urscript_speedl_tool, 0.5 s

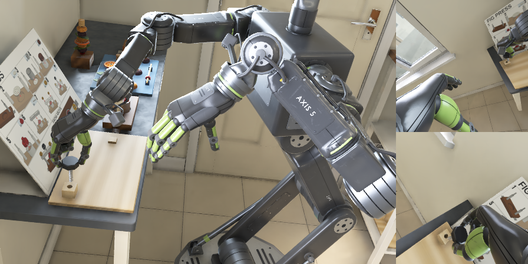R -222 698 849, -2 100 1, -92 -1 -39, 22, tips 15 21 124, 15 73 125, 6 44 65, -10 41 57, -21 40 52. L 36 481 659, 0 100 1, 97 0 26, 96, tips 15 12 123, 21 -106 124, 4 -106 125, -13 -107 122, -28 -104 102. Base. Camera 806, 7 56 83, 99 -13 0

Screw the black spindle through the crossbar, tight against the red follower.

speedl(in_tool([-0.168, -0.107, -0.057, 0.00, 0.00, -0.07]), a=5) # right
rq_move(235) # right
set_thumb([-0.001, 0.003, -0.001]) # right
set_index([0.000, 0.000, 0.000]) # right
set_middle([0.000, 0.002, -0.001]) # right
set_ring([-0.002, 0.002, -0.001]) # right
set_little([0.000, 0.000, 0.000]) # right
speedl(in_tool([0.001, 0.000, 0.000, 0.00, 0.00, 0.00]), a=5) # left
rq_move(0) # left
set_thumb([0.000, 0.000, 0.000]) # left
set_index([0.000, 0.000, 0.000]) # left
set_middle([0.000, 0.000, 0.000]) # left
set_ring([0.000, 0.000, 0.000]) # left
set_little([0.000, 0.000, 0.000]) # left
set_base([0.000, 0.000, 0.000])
